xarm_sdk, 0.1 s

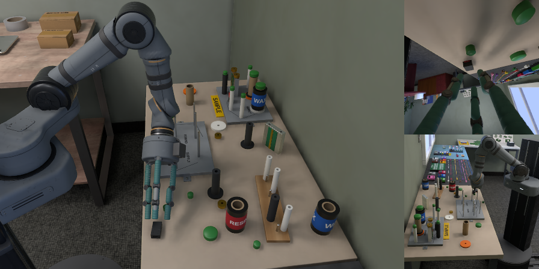R 260 -269 55, -56 -59 -58, 83 -38 -42, 43. Base. Camera 11 -723 718, 52 58 -62, 75 -66 0
arm.set_servo_cartesian([260.4, -269.4, 54.7, -144.2, 44.5, 92.3])
arm.set_gripper_position(283)
base.move(0.0, 0.0, 0.0)

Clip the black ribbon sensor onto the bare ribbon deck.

arm.set_servo_cartesian([260.4, -269.6, 47.9, -144.9, 44.7, 91.7])
base.move(-0.2, 0.2, 0.0)
